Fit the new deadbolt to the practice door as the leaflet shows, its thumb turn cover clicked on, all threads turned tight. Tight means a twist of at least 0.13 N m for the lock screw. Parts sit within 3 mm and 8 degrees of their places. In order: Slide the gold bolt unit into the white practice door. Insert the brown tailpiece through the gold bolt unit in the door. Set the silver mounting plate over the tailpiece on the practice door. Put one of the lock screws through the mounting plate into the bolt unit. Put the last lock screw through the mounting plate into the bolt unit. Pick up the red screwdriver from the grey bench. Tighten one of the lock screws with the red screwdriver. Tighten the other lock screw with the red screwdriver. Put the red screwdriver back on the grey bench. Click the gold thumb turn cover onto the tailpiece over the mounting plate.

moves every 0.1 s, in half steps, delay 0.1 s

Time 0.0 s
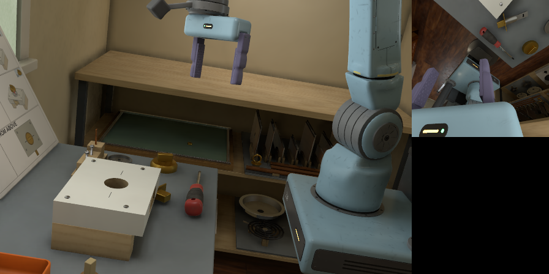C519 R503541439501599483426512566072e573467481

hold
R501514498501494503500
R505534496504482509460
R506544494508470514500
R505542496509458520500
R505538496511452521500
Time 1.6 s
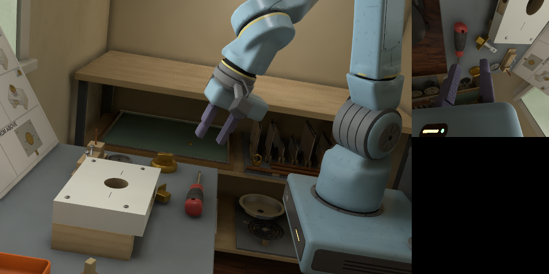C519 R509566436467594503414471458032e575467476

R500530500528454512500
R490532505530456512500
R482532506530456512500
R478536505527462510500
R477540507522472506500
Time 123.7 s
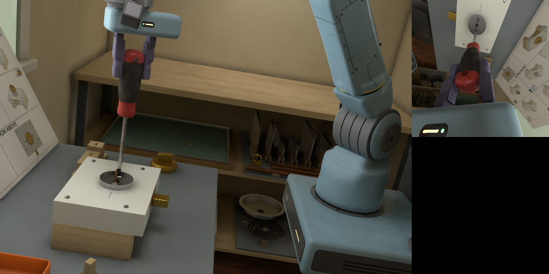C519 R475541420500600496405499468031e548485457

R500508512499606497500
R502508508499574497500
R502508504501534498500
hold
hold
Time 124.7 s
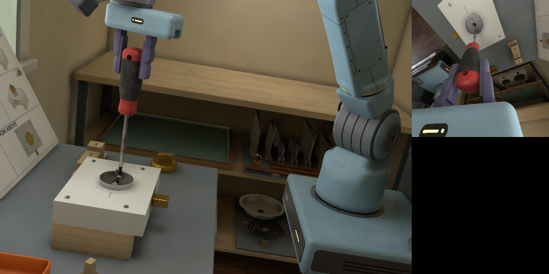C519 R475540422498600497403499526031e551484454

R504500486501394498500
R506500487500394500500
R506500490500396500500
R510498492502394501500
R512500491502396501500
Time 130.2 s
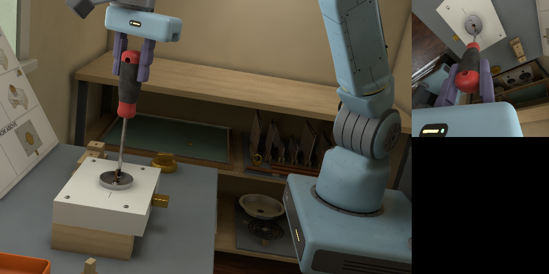C519 R474541423498600497409499541031e552484454

R501492498501496498500
R500490496501464498500
R499492490500424500500
R498498487500402500500
R501500487500396500500
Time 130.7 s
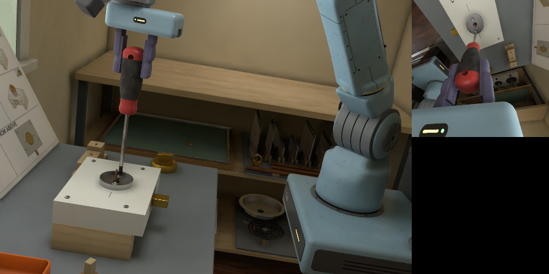C519 R474540422499600497401499513031e550484455

R506500487500394500500
R507500488502394501500
R508500491502394501500
R511500493500396500500
R512500496500396500500
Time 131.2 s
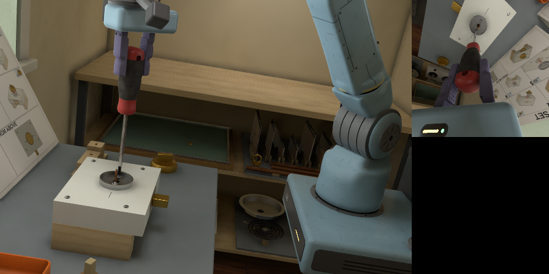C519 R476540418502600498435499424031e547485459

R514498497502394501500
R514500499502396501500
R514500504502394501500
R513500506502392501500
R510500506502394501500
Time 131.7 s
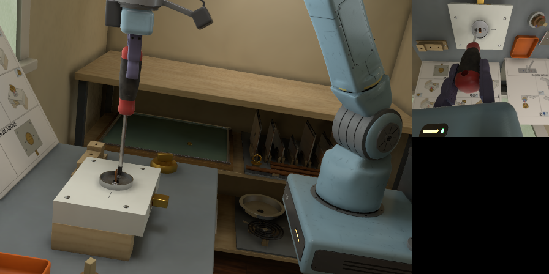C519 R479540418503600501529500404031e546484463

R508500510500394500500
R509498512500392500500
R506498513502392501500
R502500513502396501500
R499500513500396500500
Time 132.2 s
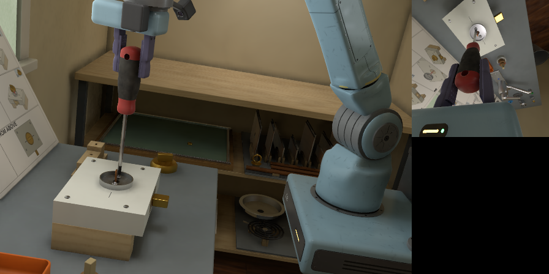C519 R482540421500600504597500474031e546482468

R496500514500394500500
R495500511502396501500
R492500509502394501500
R490500508500396500500
R488500509500400500500
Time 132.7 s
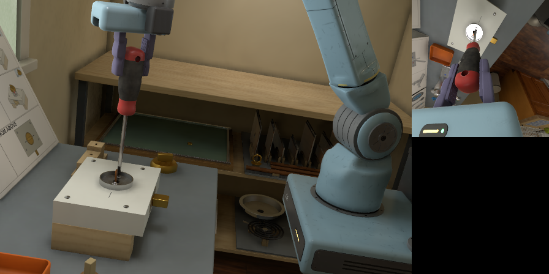C519 R481540424497600503574500567031e545481474

R491502506500426500500
R496502502500466500500
R500506500
R500510500
R503510499500526500500
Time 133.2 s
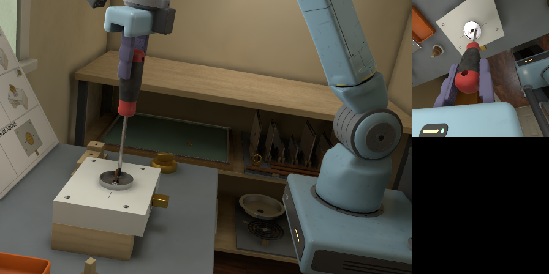C519 R479541425496600501530500595031e543482478

R508506495500566500500
R510506492501594498500
R511506490498600499500
R509506489498602499500
R506506487498602499500
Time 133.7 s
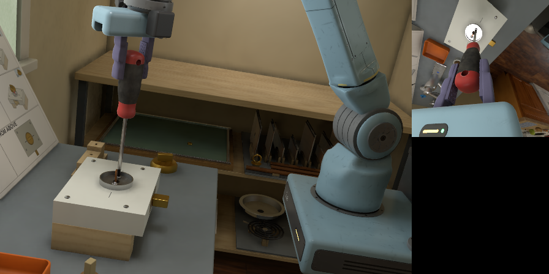C519 R481542424497600503579501561031e545481474

R504506486499600497500
R501506487498602499500
R499506486498602499500
R497506486498602499500
R494506487498600499500
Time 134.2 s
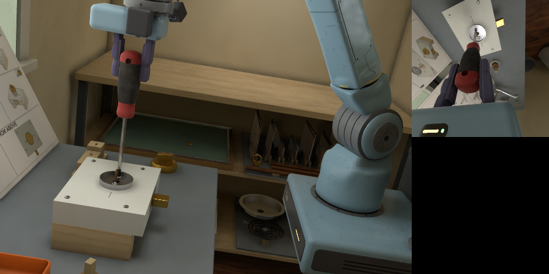C519 R482542421500600503596501472031e546482468

R493506489499602497500
R490506489499602497500
R490506494498600499500
R489506495498602499500
R488506497499602497500
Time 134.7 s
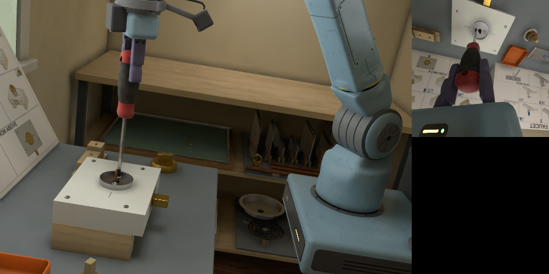C519 R479542418503600501534500406031e546483463

R487506499499604497500
R487506502499602497500
R488508504499602497500
R490508505501602498500
R492508505501578498500
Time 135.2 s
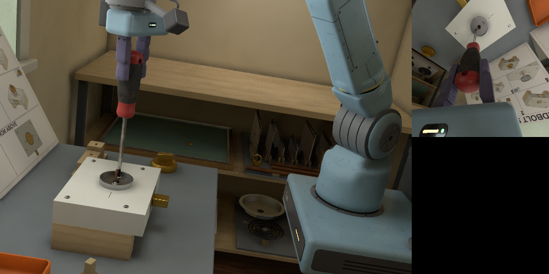C519 R476542418502600498444499417031e547485459

R496508502501536498500
hold
hold
R498508503500532500500
R496508507498566499500
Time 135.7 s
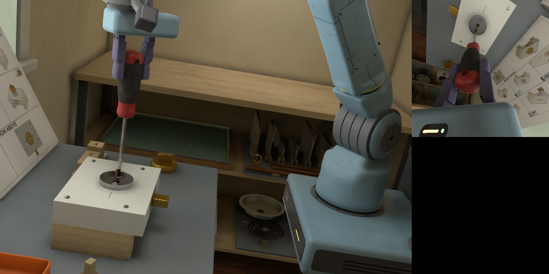C519 R475542419501600497419499442031e547485457

R496508510498578499500
R498508508501578498500
R499508509501578498500
R500508507501574498500
R501508506500546500500
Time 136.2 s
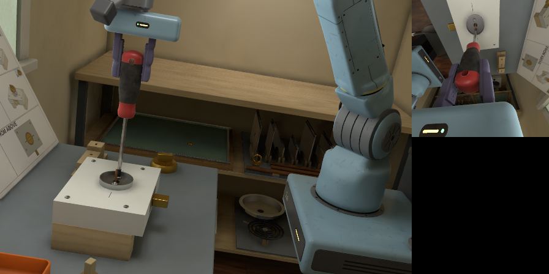C519 R474541421499600496400499497031e550484455

R502508501500518500500
hold
hold
R501508503499538497500
R502508508499574497500
